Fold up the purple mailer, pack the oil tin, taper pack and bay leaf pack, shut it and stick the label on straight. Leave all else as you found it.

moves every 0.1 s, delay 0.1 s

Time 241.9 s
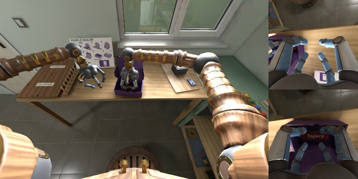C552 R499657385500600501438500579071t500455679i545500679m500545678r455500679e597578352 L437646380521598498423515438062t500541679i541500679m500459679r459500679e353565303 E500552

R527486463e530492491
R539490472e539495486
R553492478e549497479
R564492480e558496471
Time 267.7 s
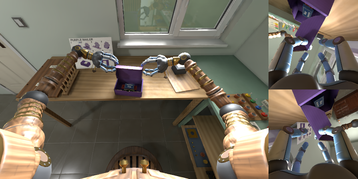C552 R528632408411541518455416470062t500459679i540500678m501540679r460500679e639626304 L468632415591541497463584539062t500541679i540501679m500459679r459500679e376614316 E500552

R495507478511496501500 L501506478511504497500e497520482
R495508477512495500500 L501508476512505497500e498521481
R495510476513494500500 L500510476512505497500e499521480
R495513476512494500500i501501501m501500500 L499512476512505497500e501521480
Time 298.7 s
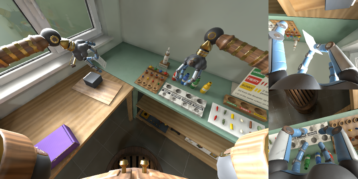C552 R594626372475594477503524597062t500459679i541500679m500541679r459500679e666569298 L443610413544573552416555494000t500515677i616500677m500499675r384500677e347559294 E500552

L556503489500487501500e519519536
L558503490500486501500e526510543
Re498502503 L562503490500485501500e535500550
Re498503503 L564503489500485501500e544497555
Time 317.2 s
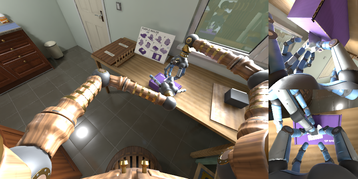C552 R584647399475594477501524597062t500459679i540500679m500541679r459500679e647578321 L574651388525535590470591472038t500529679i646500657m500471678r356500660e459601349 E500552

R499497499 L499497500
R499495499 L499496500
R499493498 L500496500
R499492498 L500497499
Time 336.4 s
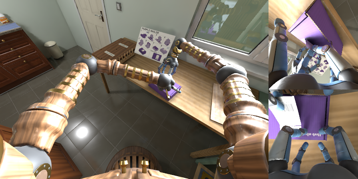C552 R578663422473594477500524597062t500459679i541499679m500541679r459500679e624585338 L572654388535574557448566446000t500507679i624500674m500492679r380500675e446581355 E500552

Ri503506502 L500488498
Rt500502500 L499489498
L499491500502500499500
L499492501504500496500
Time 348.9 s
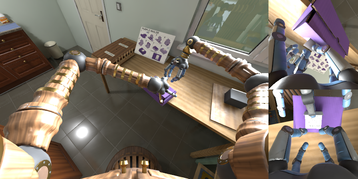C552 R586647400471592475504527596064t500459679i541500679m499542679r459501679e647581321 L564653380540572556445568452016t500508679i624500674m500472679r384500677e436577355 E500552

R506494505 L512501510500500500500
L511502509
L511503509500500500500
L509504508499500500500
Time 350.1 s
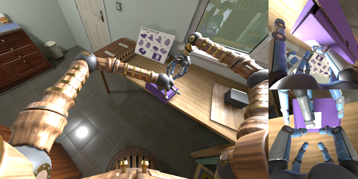C552 R589645403474594478505524597063t500459679i541500679m500542679r459501679e647578321 L574658389538575555443565451013t500505677i624500674m500472679r384500677e446579355 E500552

hold
L499497499t500515502i518500487m500510500r472500482
L499494499t500517501
L499493499t500518502
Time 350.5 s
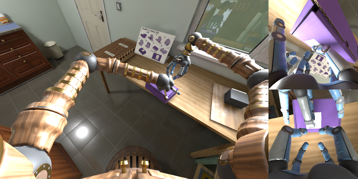C552 R589645403474594478505524597063t500459679i541500679m500542679r459501679e647578321 L574657389538574555443566451015t500511677i633500668m500476680r370500669e446578355 E500552

L498492498t500512502i508500493r490500492
L497492497t500508502i506500495
L497492497t500505502
L497493498t500502502
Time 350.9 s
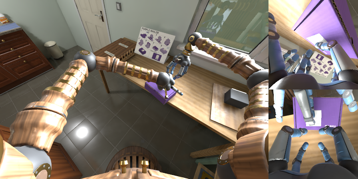C552 R589645403474594478505524597063t500459679i541500679m500542679r459501679e647578321 L573654388538574555443566451021t500523678i645500659m500482679r354500657e445576355 E500552

R499499499 L497494497t500500502
L497495497t500498501
L497496497t500497501e501497500
L498497498t500497500e501497500
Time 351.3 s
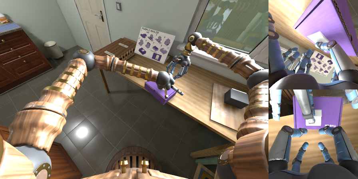C552 R589645403474594478505524597063t500459679i541500679m500542679r459501679e647578321 L572652388538574555443566451021t500523680i646500657m500482679r354500657e444575355 E500552

Lt500497500e502500500
Lt500496499
Lt500496499
Lt500496498
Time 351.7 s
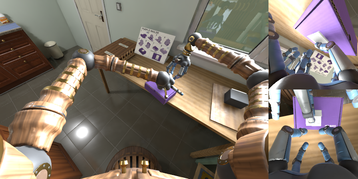C552 R589646403474594478505524597063t500459679i541500679m500542679r459501679e647578321 L572652387538575555443565451018t500520680i646500657m500482679r354500657e444575355 E500552

hold
hold
hold
L495496496
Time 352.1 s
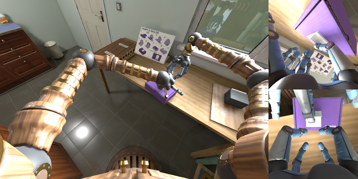C552 R589646403474594478505524597063t500459679i541500679m500542679r459501679e647578321 L572652387538575555443565451016t500518679i646500657m500482679r354500657e444575355 E500552

L491493492t500499499
L489493490
L489496490
L489498490t500502501e493497500
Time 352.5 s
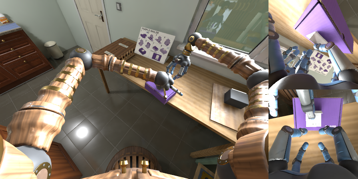C552 R589646403474594478505524597063t500459679i541500679m500542679r459501679e647578321 L569650385538574555443566451014t500516678i646500657m500482679r354500657e440574355 E500552

L489500490t500502501
R499499499 L489502490
L489504490
L490506490
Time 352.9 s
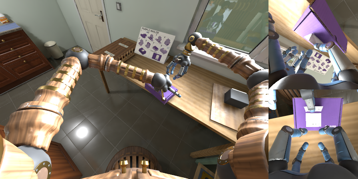C552 R589645403474594478505524597063t500459679i541500679m500542679r459501679e647578321 L564650380538574555443566451016t500518679i646500657m500482679r354500657e436574355 E500552

L491507492
hold
hold
L499499499
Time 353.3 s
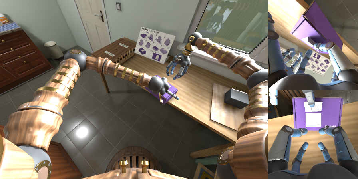C552 R589645403474594478505524597063t500459679i541500679m500542679r459501679e647578321 L562653378538574555443566451016t500518679i646500657m500482679r354500657e435576355 E500552

hold
R498499498
R492499493 L496499496
R485499487500500501500 L492498493
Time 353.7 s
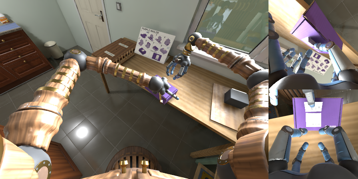C552 R588645402474594478505524597063t500459679i541500679m500542679r459501679e647579321 L561653378538574555443566451016t500518679i646500657m500482679r354500657e434576355 E500552

R479498482499500501500 L490498491
R477498480499500501500 L491498492e495499499
R478498481499500502500 L494499495e497497500
R482499485
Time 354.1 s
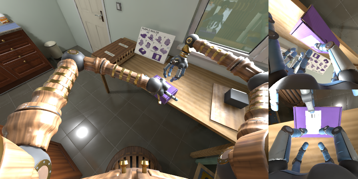C552 R579646395473593477504525597063t500459679i541500679m500542679r459501679e649581319 L558653375538574555443566451016t500518679i646500657m500482679r354500657e432575354 E500552

R490499491499500501500
hold
hold
hold
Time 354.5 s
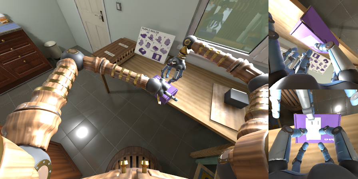C552 R576645392472593476504526596063t500459679i541500679m500542679r459501679e649582318 L558652375538574555443566451016t500518679i646500657m500482679r354500657e432575354 E500552

L492495495t500503500m500497500
R498500498e497498504 L485491491t500508500m500491500
R491503493 L479488488t500513500m500486500
R484507487501500499500 L473485486t500516500m500483500e477491496
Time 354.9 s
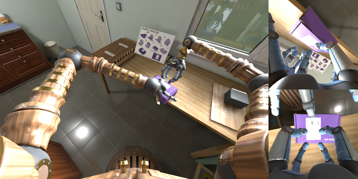C552 R575646391471593476504526596063t500459679i541500679m500542679r459501679e649582318 L554650372538574555443566451026t500523679i646500657m500477679r354500657e426573354 E500552

R479511483501500498500 L467481486t500514500m500485500e470486494
R477512482501500498500 L462478489e464483491
R480513484501500499500 L460477491e461480489
R484515487501500500500 L461478492e460479487
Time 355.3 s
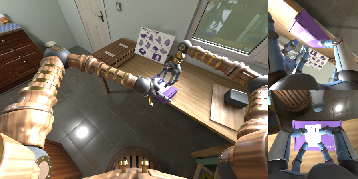C552 R566652385474594477505525597063t500459679i541500679m500541679r459501679e649586318 L539643367538574555443566451058t500539679i646500657m500461679r354500657e410567350 E500552

R491516492501500500500 L470483493e470486488
R497513497e497507501 L480487495e479489491
R499512498 L490494497e490493495
R500509499e496504502 Le497497499
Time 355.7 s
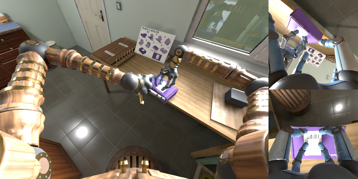C552 R564657382474594478505524597063t500459679i541500679m500541679r459500679e649588317 L527634365538574555443566451060t500540679i646500657m500460679r354500657e401560346 E500552

R499507499
R500504499r497501501
R503503502 L499501499
R506503505m498503502r495502502
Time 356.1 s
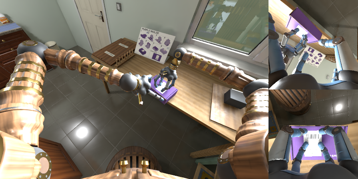C552 R564659383474594479505523597060t500459679i541500679m502538677r463498677e649589318 L527635365538574555443566451060t500540679i646500657m500460679r354500657e401561347 E500552

R510502508m497505502r494503502
R512502509m497506503r493504503
R512502509m496507503r491505503
R512502509m496508503
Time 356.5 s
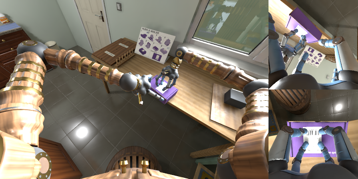C552 R568659386474594478505524597058t500459679i541500679m502536677r464497677e649589318 L527635365538574555443566451060t500540679i646500657m500460679r354500657e401561347 E500552

R512503509m496509503r490505503
R512503510m495510504r489505504
R512503509m495511504r488506504
R511503508m495512504r487506504
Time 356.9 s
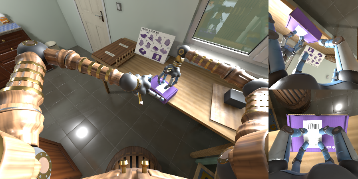C552 R573659391474594478505524597058t500459679i541500679m502537678r463498677e648588319 L527635365538574555443566451060t500540679i646500657m500460679r354500657e401561347 E500552

R507504505m494512504r487506504
Rm494513504r486506504
Rm494514504r486506504
Rr485506504
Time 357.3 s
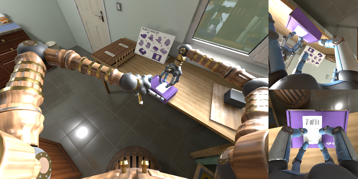C552 R575659393474594478505524597059t500459679i541500679m501538678r462499678e648588319 L527635365538574555443566451060t500540679i646500657m500460679r354500657e401561347 E500552

Rm494515504
Rm494515504r485506505
Rm494515504r485506505
Rm495515504r484506505 L501500500
Rm495516504
hold
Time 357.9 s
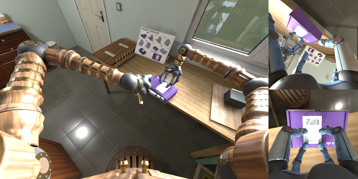C552 R575658393474594479505523597062t500459679i541500679m499540678r461500678e648588319 L528635366538574555443566451060t500540679i646500657m500460679r354500657e401561347 E500552

Rr484506504
hold
R501502499m496515504r483506504 L501505500
R501495498e500494502 L503514500
R502488499r485504504e500491503 L505526499
R503482501m499507502r491501503 L508538498
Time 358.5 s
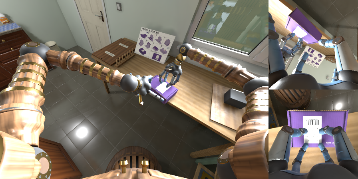C552 R575656392474594479505523597072t500459679i541500679m496551682r449505681e649585319 L529640366538574555443566451060t500540679i646500657m500460679r354500657e403566347 E500552

R508479505m503493499r506497499 L510546497e513536504
R515482511m504488497r513495497 L510549497e514538502
R517486513m503488497r513496496 L510547498e514537500
R515489513m502493498 L512544500e515532500
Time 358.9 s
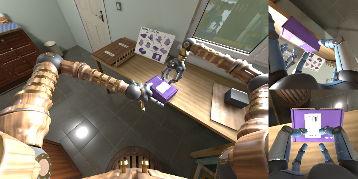C552 R579649395474594478505524597069t500459679i541500679m498548681r451503681e649581319 L532657365538575555443565451060t500540679i646500657m500460679r354500657e408578348 E500552

R510492509r504499499 L514537504e516527500
L517527508e518521501
L517515510e517510503
L515506510e514504503
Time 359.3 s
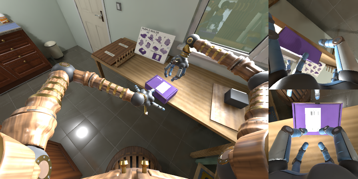C552 R584646399474594478505524597063t500459679i541500679m500541679r459500679e648579320 L540675368538575555442565451060t500540679i646500657m500460679r354500657e417591349 E500552

R499499499 L513500510e512500503
L512499510e511499503
L512499511e512499503
L512499511e512499503
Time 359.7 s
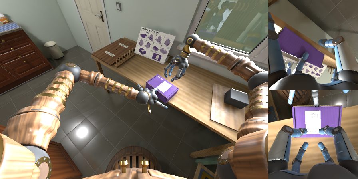C552 R584647399474594478505524597063t500459679i541500679m500541679r459500679e648579320 L546676373538575555443565451059t500540679i646500657m500461678r354500657e423591350 E500552

L512499510e512499503
L513499510e512499503
L512499510m501499501e512500502
L511499509e511499502
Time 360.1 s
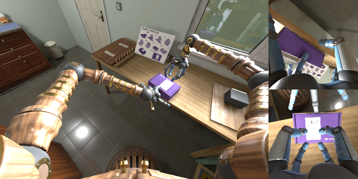C552 R584646399474594478505524597063t500459679i541500679m500541679r459500679e648579320 L552676378538574555443565451059t500540679i646500657m500461678r354500657e428591351 E500552

L508499506e509498502
Le504499501
hold
hold
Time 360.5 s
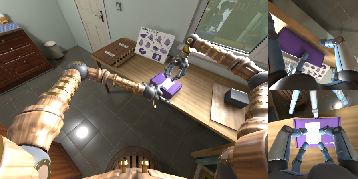C552 R584646399474594478505524597063t500459679i541500679m500541679r459500679e648579320 L555676380538574555443565451060t500540679i646500657m501460679r354500657e430590352 E500552

Lm499500500
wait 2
L498499498
hold
L499499499
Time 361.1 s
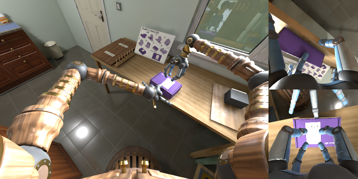C552 R584646399474594478505524597063t500459679i541500679m500541679r459500679e648579320 L555676380538574555443565451060t500540679i646500657m500460679r354500657e430590352 E500552

hold
L498499498
L491496493
R498499498 L482492487
R493502494 L473485484e475491497
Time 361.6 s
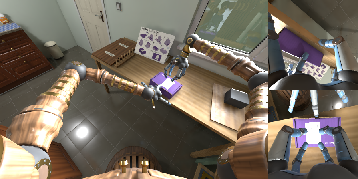C552 R584647399474594478505524597063t500459679i541500679m500541679r459500679e648579320 L551675377538574555443566451060t500540679i646500657m500460679r354500657e426590351 E500552

R487505489500499500500 L466478485e468485496
R482508484500498500500 L463467493e464475495
R478511480500498500500 L462458503e461464494
R477512480500498500500 L462453508e460455492
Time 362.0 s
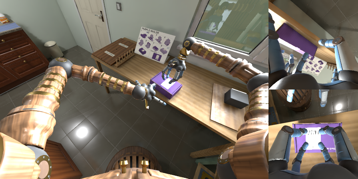C552 R577651393474594478503524597063t500459679i541500679m500541679r459500679e649582319 L536661375538574555443566451060t500540679i646500657m500460679r354500657e410579349 E500552

R478512481 L462451509e459454488
R484511486500499500500e497506502 L462451509e460455484
R491512492500499500500e496508502 L464455508e464457481
R496512496 L472465506e474466484
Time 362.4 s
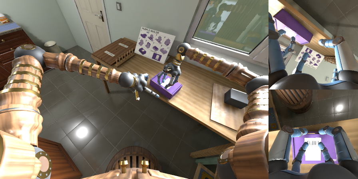C552 R570656387475594477501524597063t500459679i541500679m500541679r459500679e649586318 L520640379538574555443566451060t500540679i646500657m500460679r354500657e393559342 E500552

R499512498 L481476504e483477488
R500508499 L491487502e492489494
R500502499 Le497497498
R499495499m498502501r498501501
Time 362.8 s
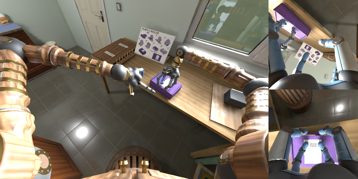C552 R570659387475594477501524597061t500459679i541500679m502539678r461499678e649587318 L515634380538574555443566451060t500540679i646500657m500460679r354500657e388553339 E500552

R498488500r497501501
R493487506
R487491511r499500500
R487498511
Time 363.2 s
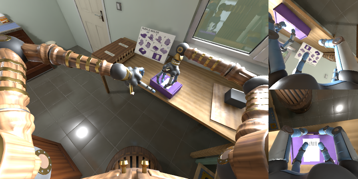C552 R567655390475594477501524597063t500459679i541500679m500541679r459500679e646585321 L515633380538574555443565451060t500540679i646500657m500460679r354500657e388552339 E500552

R491505508r501500500
R495511503
R499512500e495504503
R500507498
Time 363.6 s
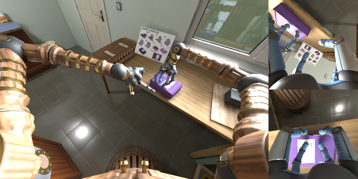C552 R565659392475594477501524597061t500459679i541500679m500540679r461499678e643587323 L515634380538574555443565451060t500540679i646500657m500460679r354500657e388553338 E500552

R499502498
R499495499r497501501
R501488501r497501501
R509487507
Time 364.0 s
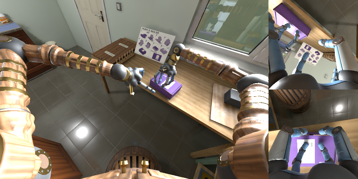C552 R565657393475594477501524597062t500459679i541500679m500541679r459500679e643586323 L515634380538575555443565451060t500540679i646500657m500460679r354500657e388553338 E500552

R516491513r500501500
R515499513r501500500
R511505510
R505510505
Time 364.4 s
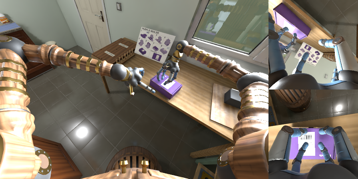C552 R572656398475594477501524597063t500459679i541500679m500541679r459500679e643586324 L515634380538574555443565451060t500540679i646500657m500460679r354500657e388553339 E500552

R501512501e495504504
R499508498
R499503498r498501501
R499496498r497502501
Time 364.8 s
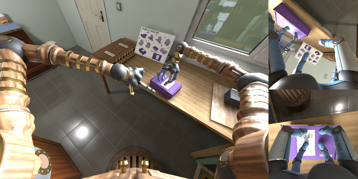C552 R572659399475594477501524597061t500459679i541500679m501540678r462499678e642586325 L515634380538574555443566451060t500540679i646500657m500460679r354500657e388553339 E500552

R501489500r496502501
R508487508r498501500
R515491514
R515498513r501499500
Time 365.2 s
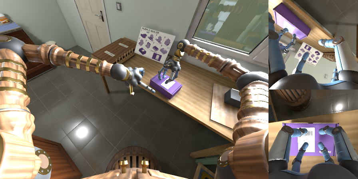C552 R576655402475594477501524597063t500459679i541500679m500541679r459501679e642584326 L515634380538574555443565451060t500540679i646500657m500460679r354500657e388553339 E500552

R512504510
R506510505
R501513501e495504503
R498508498
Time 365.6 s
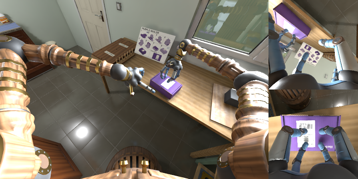C552 R579659406475594477501524597061t500459679i541500679m501539678r461498678e640585327 L515634380538574555443565451060t500540679i646500657m500460679r354500657e388553338 E500552

R498505497r498502501
Rr497502501 L499500500
Rm499503501
Rr496503502
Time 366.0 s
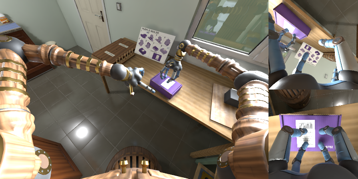C552 R580659406475594478501523597060t500459679i541500679m501539678r462498677e641585327 L515634380538574555443566451060t500540679i646500657m500460679r354500657e388553339 E500552

Rm498504502r495504502
R498502498r495504503
R499495498m498505502r494504503
R500485498m498505502r494504503
R507469498501500499500m500502501r496502501
R513456497503500497500m501499500r501499499e508475498
